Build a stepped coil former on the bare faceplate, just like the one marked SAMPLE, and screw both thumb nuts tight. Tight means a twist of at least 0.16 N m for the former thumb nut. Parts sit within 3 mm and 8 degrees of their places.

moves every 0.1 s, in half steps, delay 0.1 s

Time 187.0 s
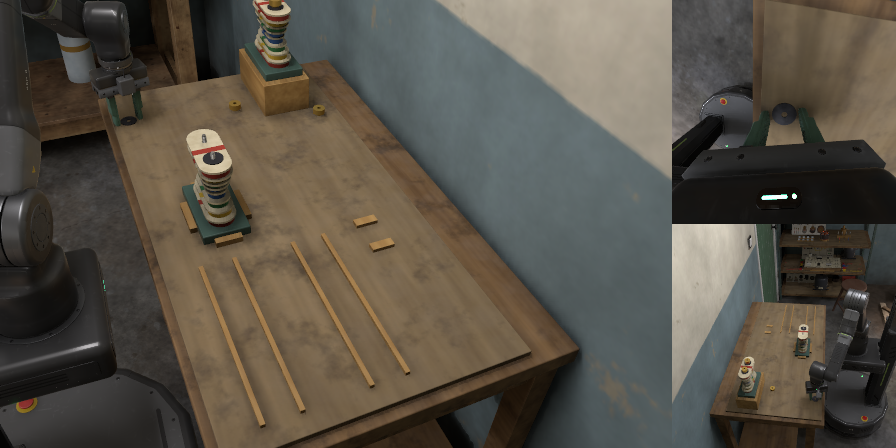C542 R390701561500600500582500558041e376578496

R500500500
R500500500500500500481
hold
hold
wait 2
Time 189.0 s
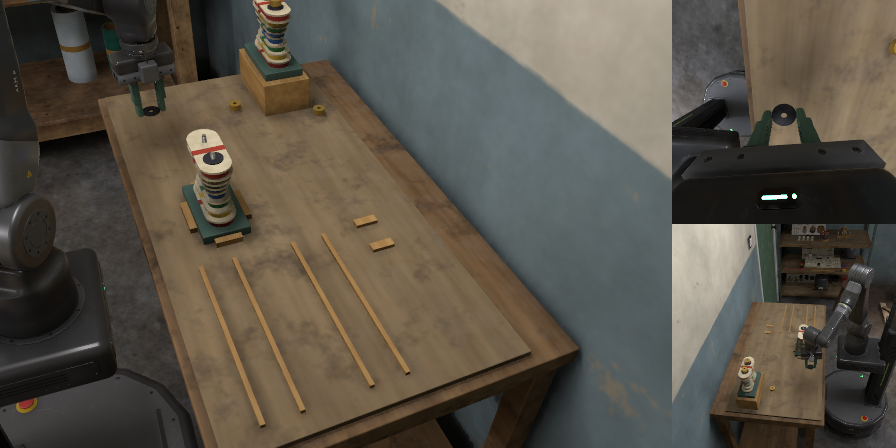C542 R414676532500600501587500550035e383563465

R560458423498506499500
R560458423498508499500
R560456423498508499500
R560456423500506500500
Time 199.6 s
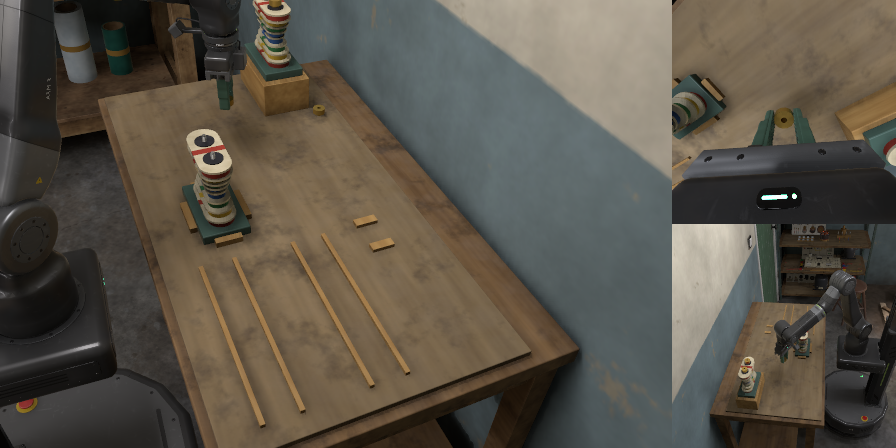C542 R450675539500600501511499599026e400571478

R502464427500534500500
R501464426500534500500
R501466426500536500500
R501466426500536500500
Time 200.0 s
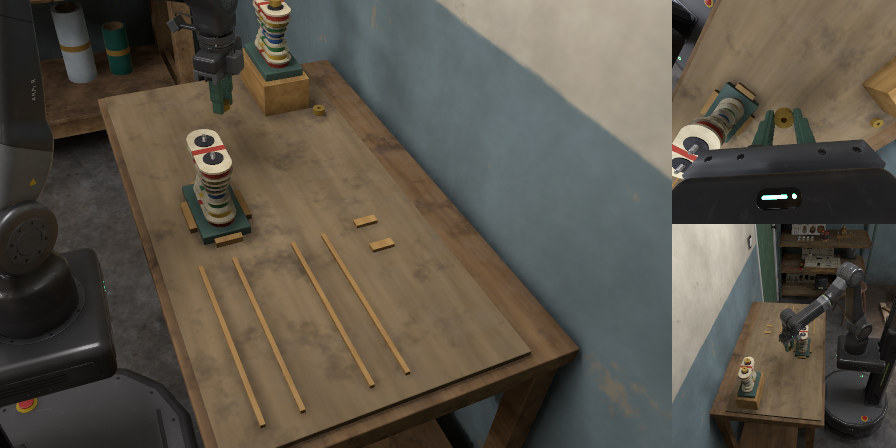C542 R450668523500600500538500593026e396565465

R501464426500536500500
R501464428498534499500
R501464428497534500500
R501466426499536502500
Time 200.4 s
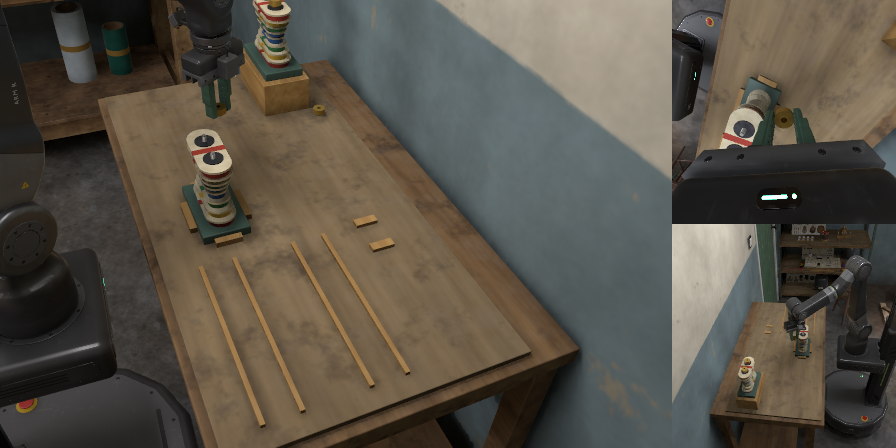C542 R451660507500600500561500579026e391561452

R502466427500536500500
R501466428500534500500
R501466428498534499500
R501476428498534499500
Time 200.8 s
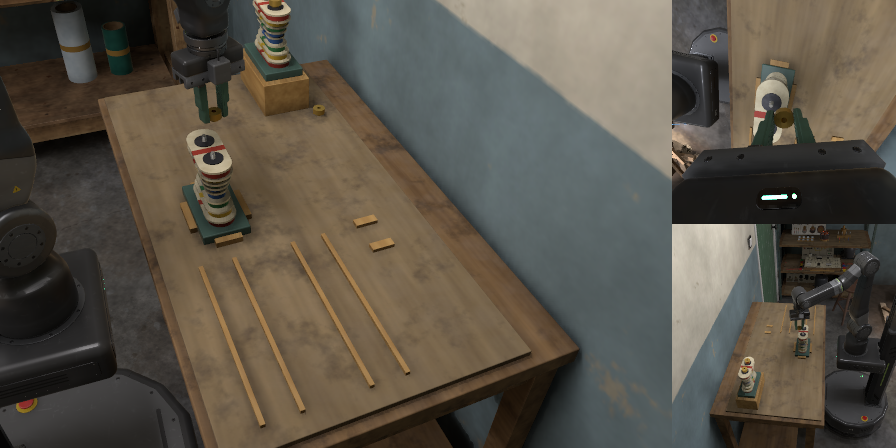C542 R451653491500600501580500560026e384559441

R500490433500532500500
R502516451500526500500
R501538468497516500500
R501540486497508500500
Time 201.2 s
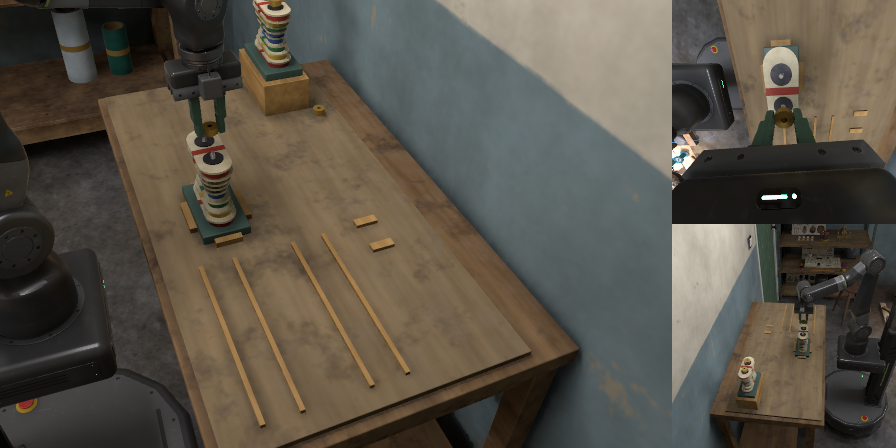C542 R451654479500600500591500541026e379558434

R501530496500502500500
R498516499
hold
hold
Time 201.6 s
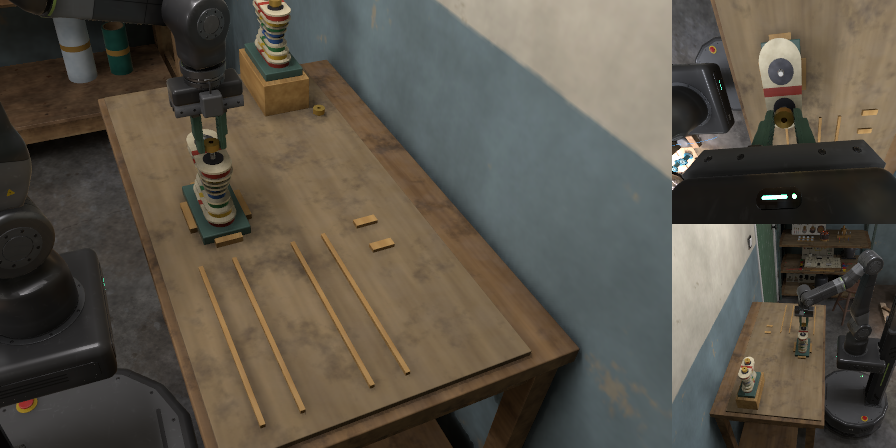C542 R452659478500600500592500539026e381558436

R500498500
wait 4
R500500500
R502500501
hold
R500500500
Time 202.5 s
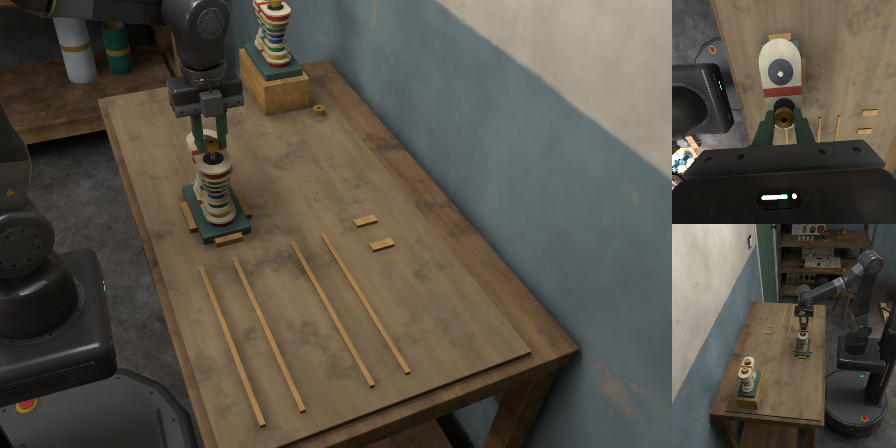C542 R452659478500600500592500539026e381558436

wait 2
R498500499
R498502499
R500506500
R500508500
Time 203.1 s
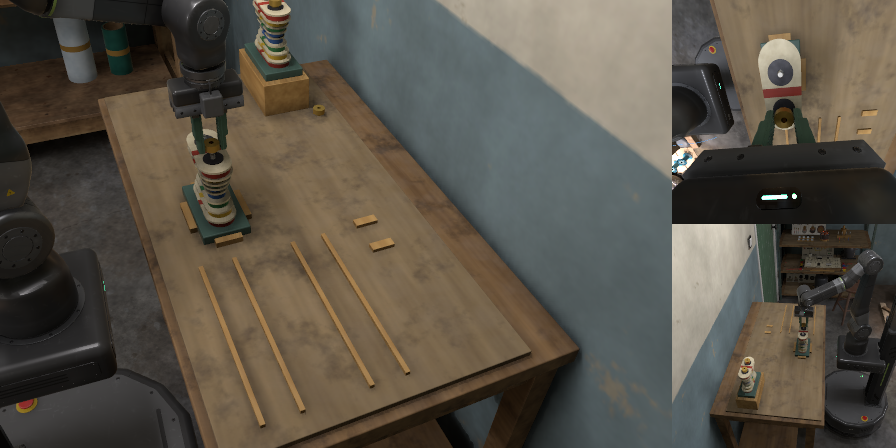C542 R452660478500600500592500539026e381558436

R498508499
R498506499
R500506500
R500506500
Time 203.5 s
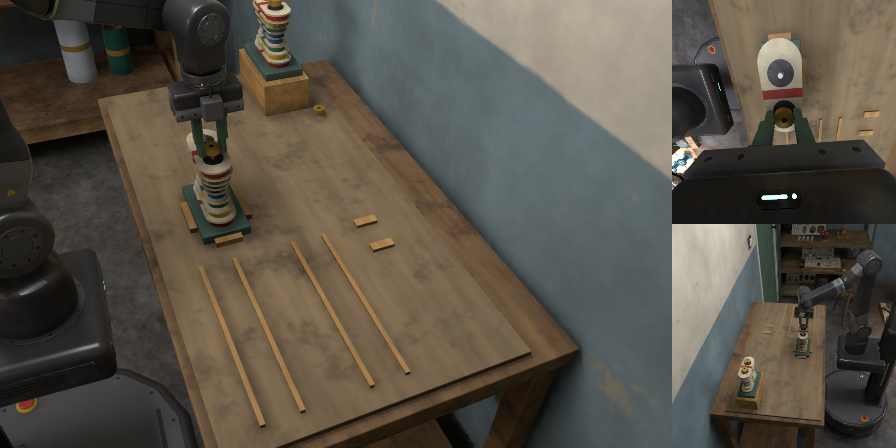C542 R452661478500600500592500539026e382558437

R500504500
hold
hold
R500502500500534500500
R500502500500566500500
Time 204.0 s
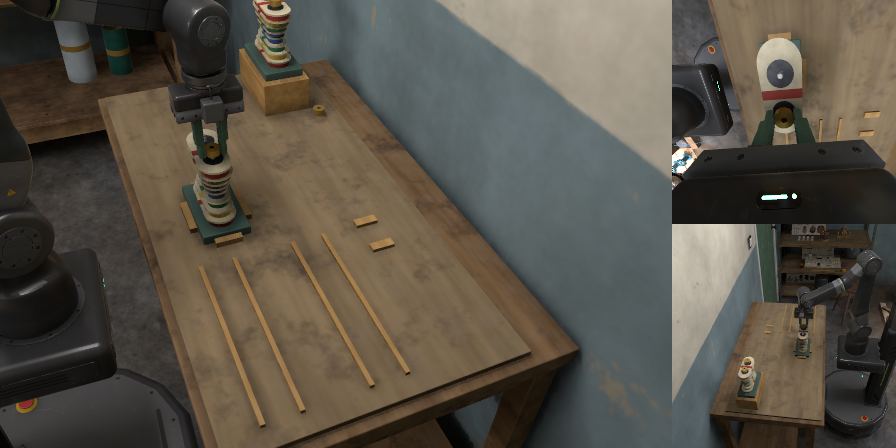C542 R452662478500600500593500536026e382558437

R500502500500578500500
R500502500500580500500
R500502500500580500500
R500502500500574500500
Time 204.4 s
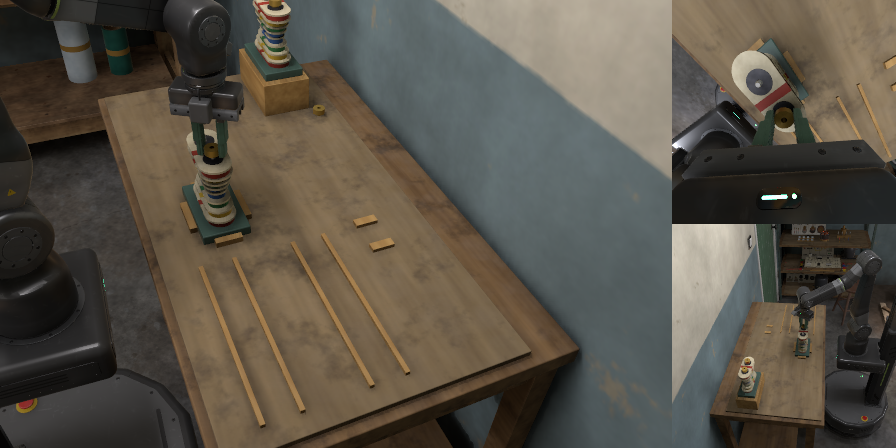C542 R452662478500600500598500478026e382558437

R500502500500546500500
hold
hold
hold
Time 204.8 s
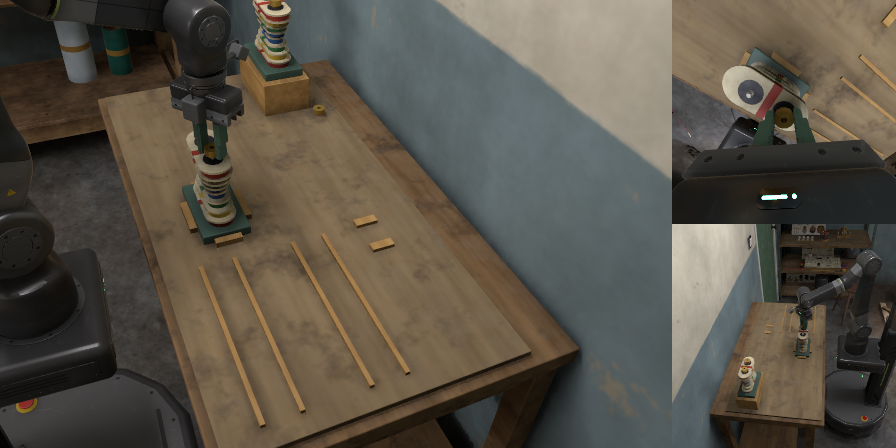C542 R452662478500600500588500453026e382558437

R500500500
hold
hold
hold
R500500500500500500510
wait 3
R498500499500484500500
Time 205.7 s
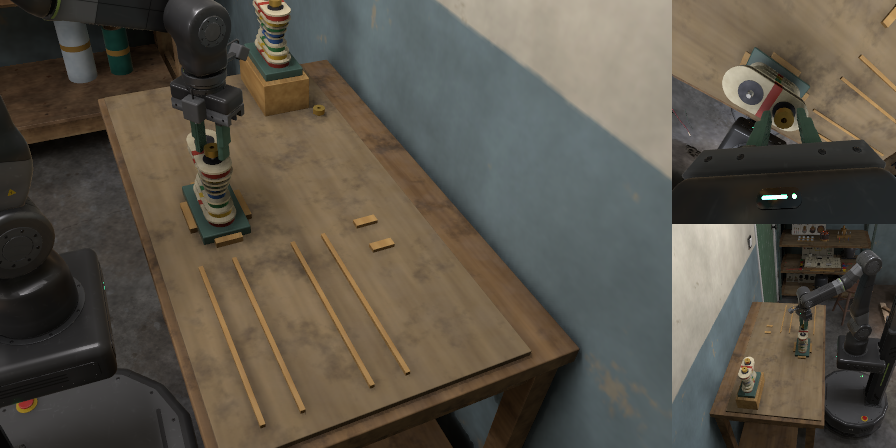C542 R452662478500600500588500453036e382559437

R498500499500444500500
R498502499500412500500
R500502500500400500500
R500500500500398500500
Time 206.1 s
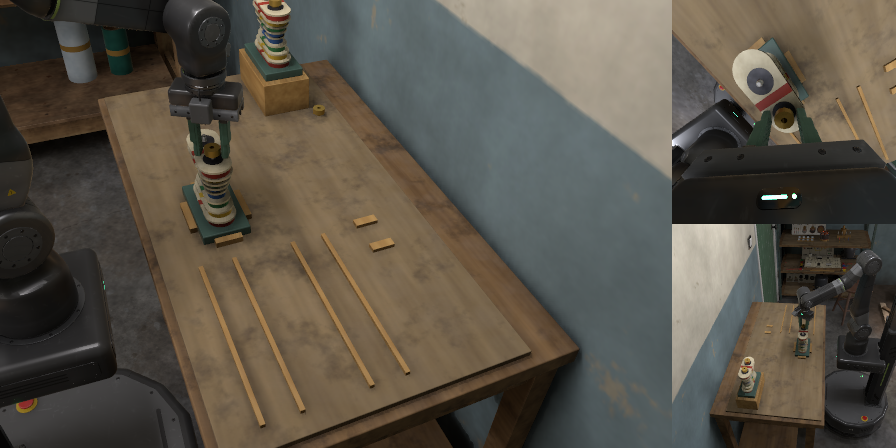C542 R452662478500600500600500498036e382558437

R500498500500398500500
R500498497500396500500
R500500497500396500500
R500500500500398500500
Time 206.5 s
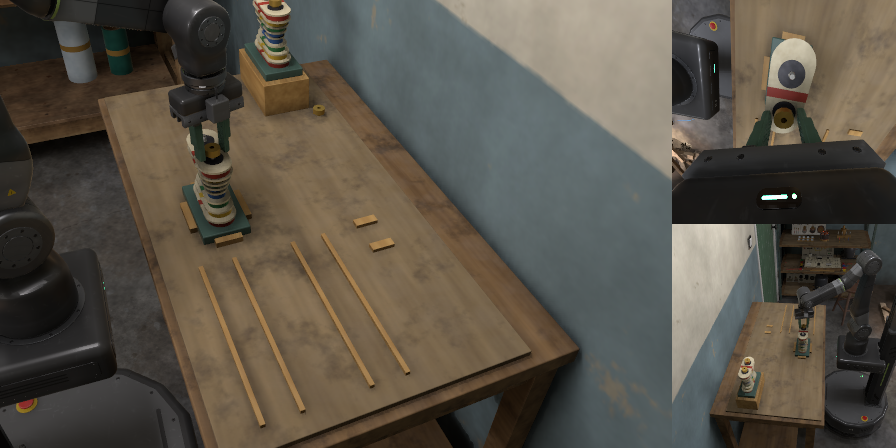C542 R452662478500600500572500570036e382558437

R500500500500398500500
R500500500500398500500
R498500499500398500500
R498500499500398500500
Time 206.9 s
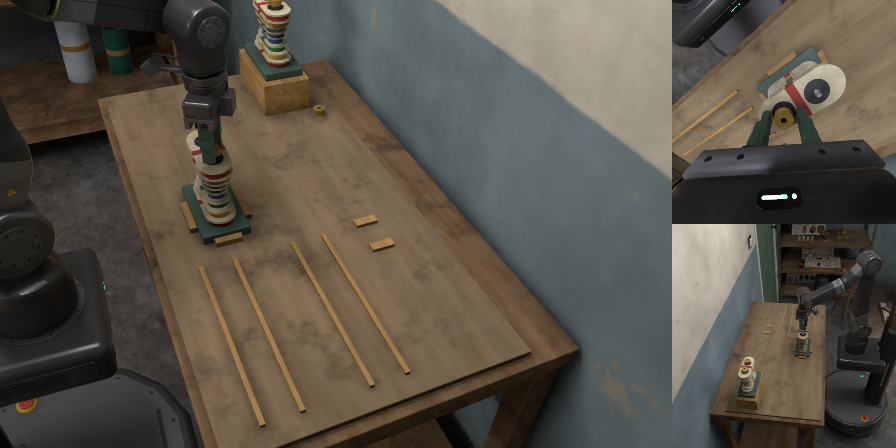C542 R452662478500600500502500600036e382558437

R500498500500398500500
R500498500500396500500
R500500500500396500500
R498500499500398500500
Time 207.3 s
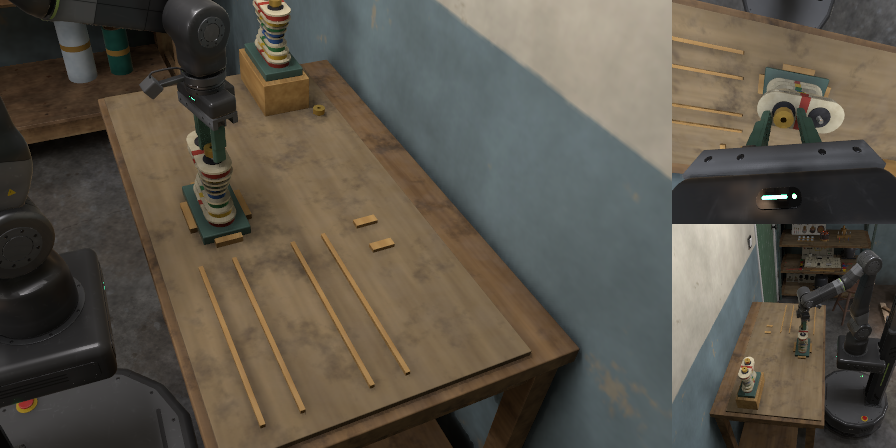C542 R452662478500600500430500572036e382558437

R498500499500398500500
R500500500500398500500
R501500498500398500500
R501500498500398500500
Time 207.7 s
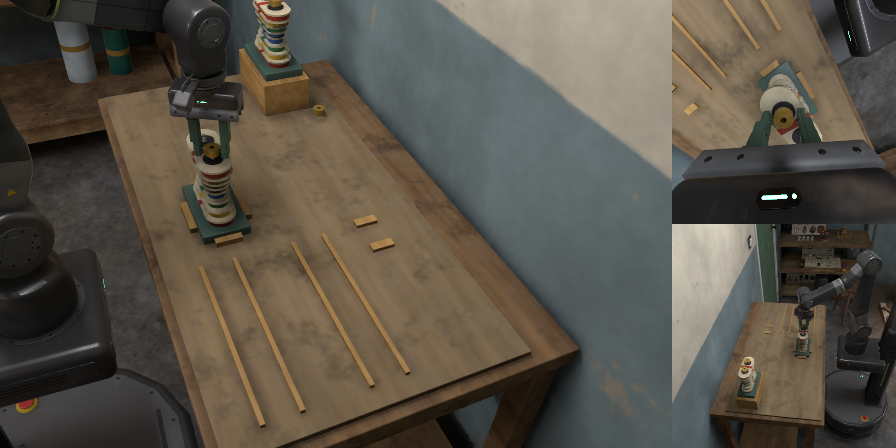C542 R452662478500600500400500502036e382558437

R498498499500398500500
R498498499498396499500
R500500500500396500500
R500500500500414500500
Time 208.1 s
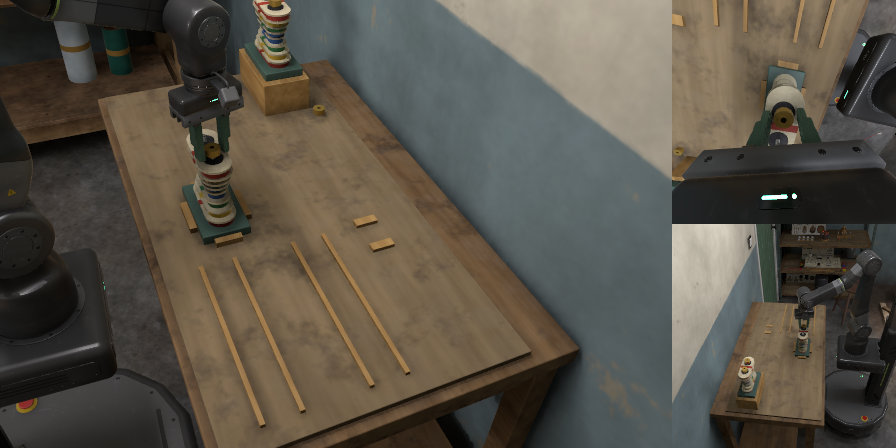C542 R452662478500600500428500430036e382558437

R500500500500454500500
hold
hold
R500500500501500498486
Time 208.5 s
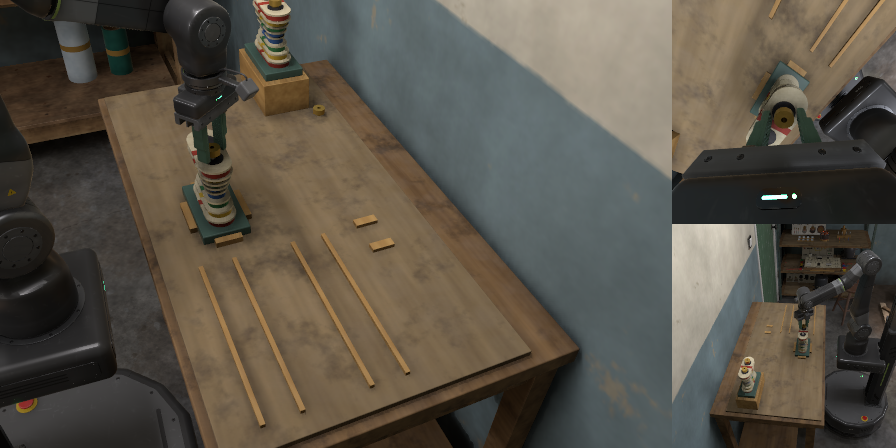C542 R452662478500600500453499412036e382559437

hold
hold
hold
hold
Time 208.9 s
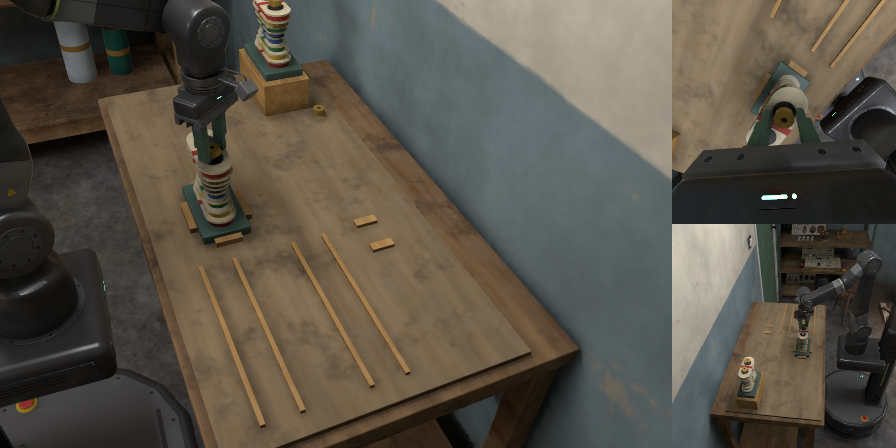C542 R452662478500600500453500412027e382558437

hold
R500498500500518500500
R500498500500558500500
R500498500500590500500
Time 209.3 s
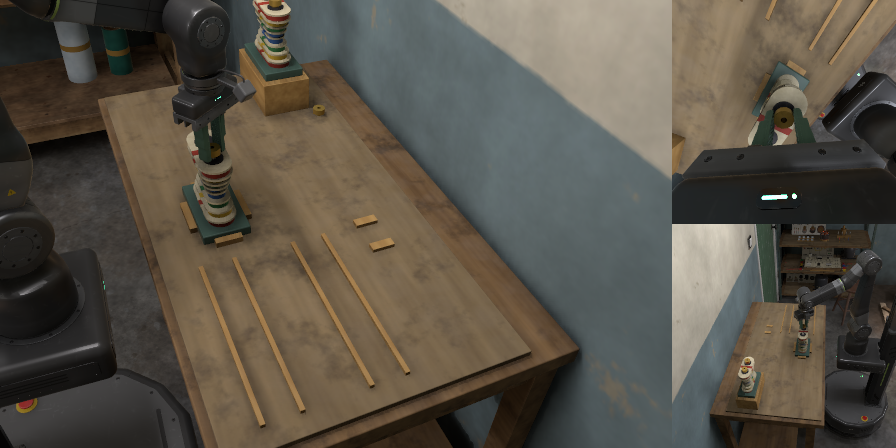C542 R452663478500600500443500418027e382558437

R500498500500600500500
R500498500500602500500
R498498499500602500500
R498498499500602500500
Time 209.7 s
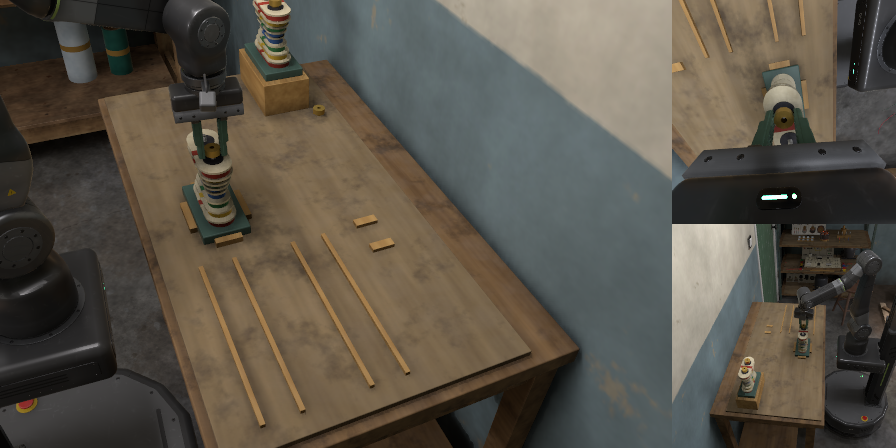C542 R452663478500600500402500480027e382559437

R498498499500604500500
R498498499500604500500
R498498499500602500500
R498498499500602500500
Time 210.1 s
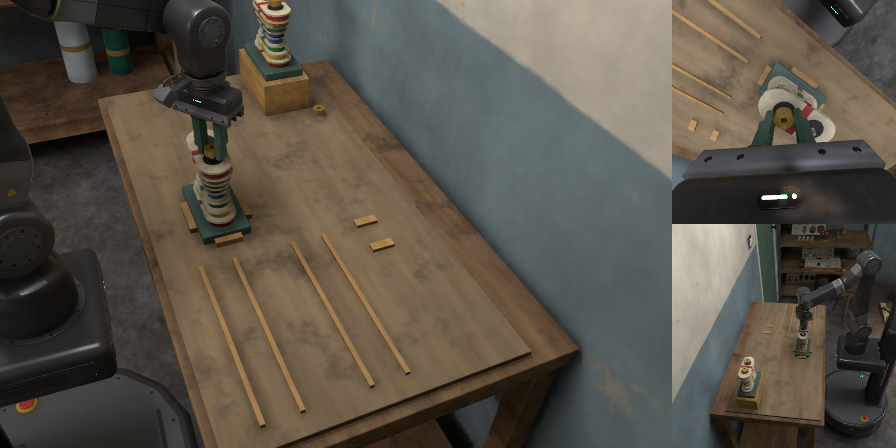C542 R452663478500600500417500555027e382558437

R498498499500604500500
R498498499500604500500
R498498499500602500500
R498498499500602500500
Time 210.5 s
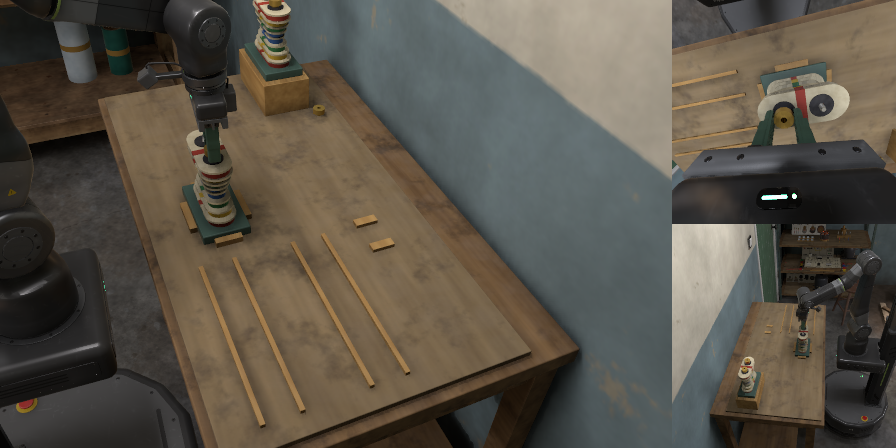C542 R452663478500600500481500598027e382559437

R498498499500602500500
R498498499500604500500
R498498499500604500500
R497498500500602500500
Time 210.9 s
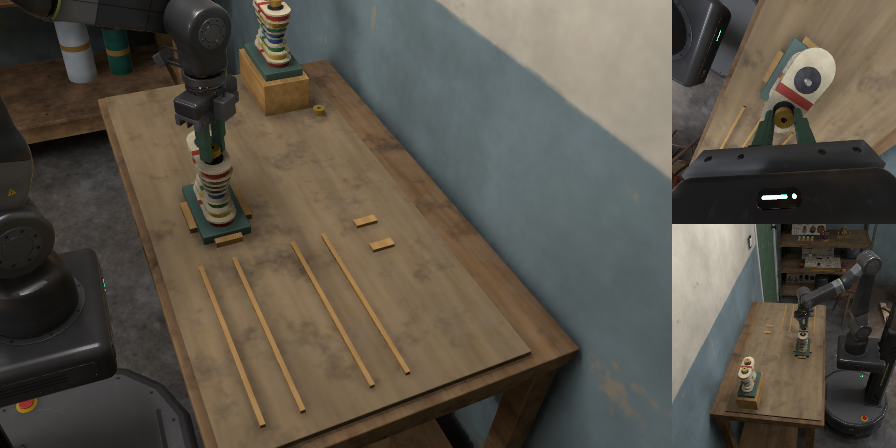C542 R452663478500600500556500583027e382559437

R497498500500602500500
R499498502500602500500
R500498500500602500500
R500498500500604500500
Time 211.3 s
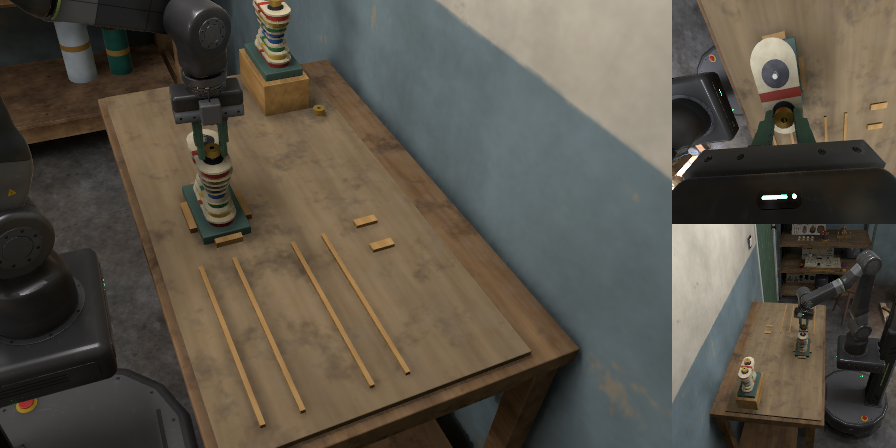C542 R452663478500600500598500520027e382559437

R500498500500604500500
R500498500500586500500
R500498500500546500500
hold
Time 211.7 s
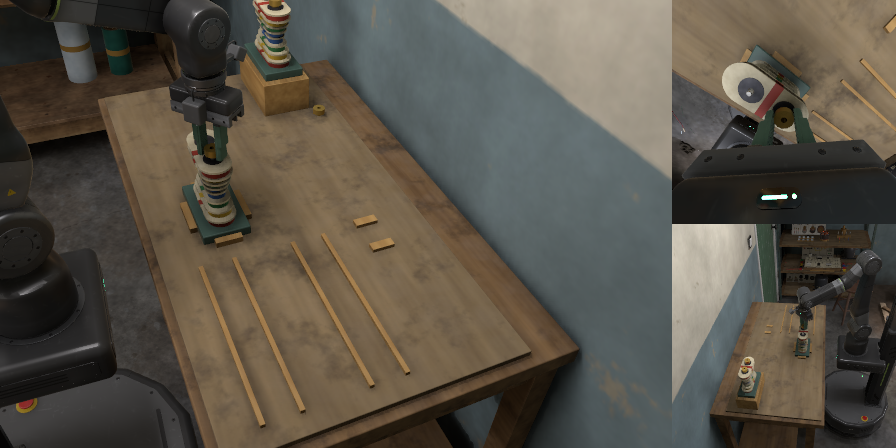C542 R452663478500600500589500454027e382559437

hold
R500498500500500500510
hold
hold
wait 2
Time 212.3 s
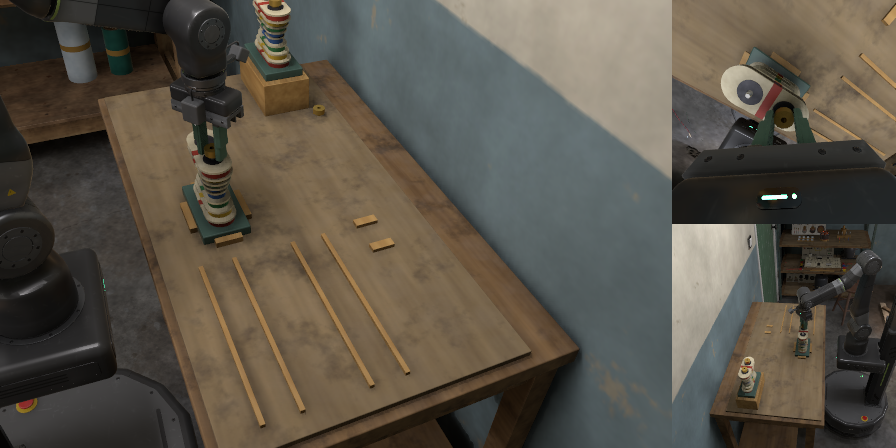C542 R452663478500600500588500452027e382558437

hold
R498500499500498500500
R498500499500464500500
R500500500500424500500
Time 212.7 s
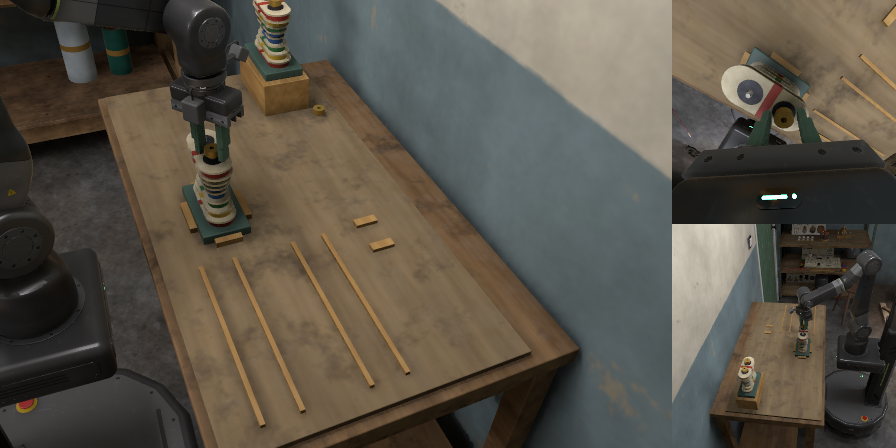C542 R452663478500600500590500456037e382558437

R500500500500402500500
R500500500500398500500
R498500499500398500500
R498500499500398500500
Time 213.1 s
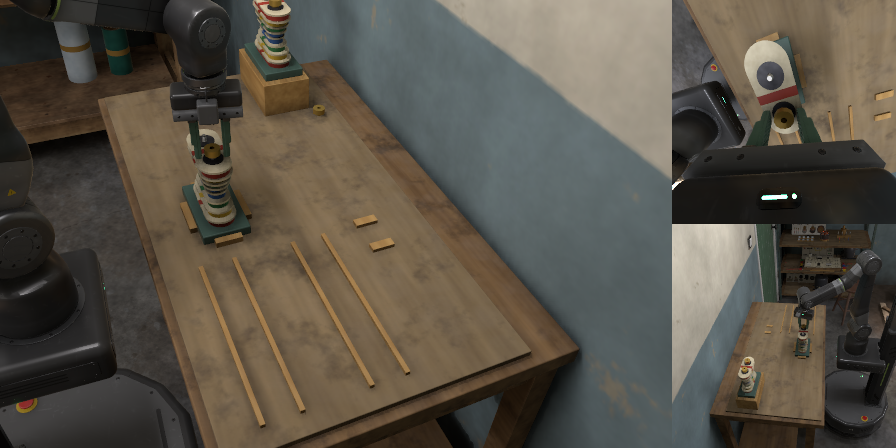C542 R452663478500600500598500517037e382558437

R500500500500398500500
R500498500500398500500
R500498500500396500500
R498500499500396500500
